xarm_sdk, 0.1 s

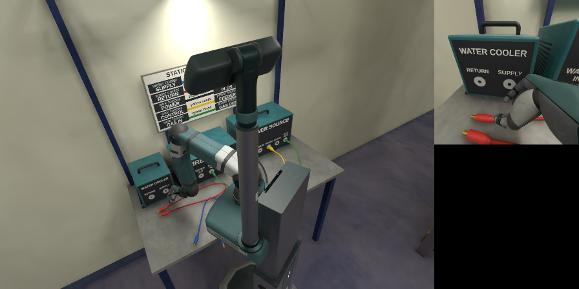R 571 69 914, 38 51 -77, 80 -60 0, 17, tips 15 25 124, 15 70 126, 6 43 74. Base. Camera -307 553 1977, 54 -60 -59, -78 -61 -10
arm.set_servo_cartesian([571.1, 68.6, 913.7, 179.8, -39.6, 53.6])
arm.set_gripper_position(149)
arm.move_thumb(15.4, 24.6, 124.2)
arm.move_index(15.4, 69.7, 125.6)
arm.move_middle(6.5, 43.2, 74.3)
base.move(0.0, 0.0, 0.0)

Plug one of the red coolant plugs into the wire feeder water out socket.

arm.set_servo_cartesian([578.2, 85.1, 900.4, 178.9, -38.7, 57.1])
arm.set_gripper_position(150)
arm.move_thumb(15.3, 24.7, 124.2)
arm.move_index(15.4, 69.4, 125.6)
arm.move_middle(6.5, 43.2, 74.5)
